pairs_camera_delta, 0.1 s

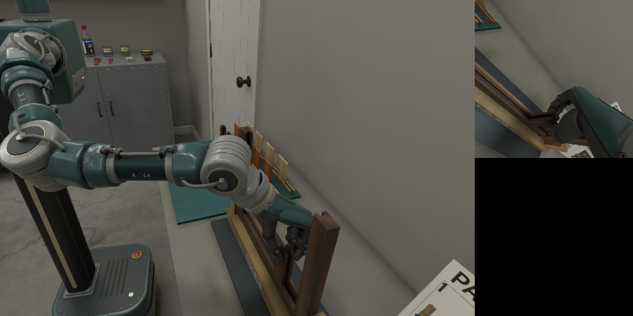R 93 176 520, 8 96 27, 93 -17 31, 15, tips 15 30 124, 24 61 125, 6 60 125, -10 43 56, -22 42 51. Base. Camera 571, 1 -86 -51

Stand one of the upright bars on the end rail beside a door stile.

position x=+1 y=+6 z=+3 rotation rx=+0.1 ry=-0.5 rz=-0.2 grip=-15 thumb thumb_x=+0 thumb_y=+13 thumb_z=-4 index index_x=-1 index_y=-6 index_z=-2 middle middle_x=+0 middle_y=-7 middle_z=-3 ring ring_x=+0 ring_y=-1 ring_z=+0 little little_x=+1 little_y=-1 little_z=+1 | base forward=+0 left=+0 turn_left=+0.0
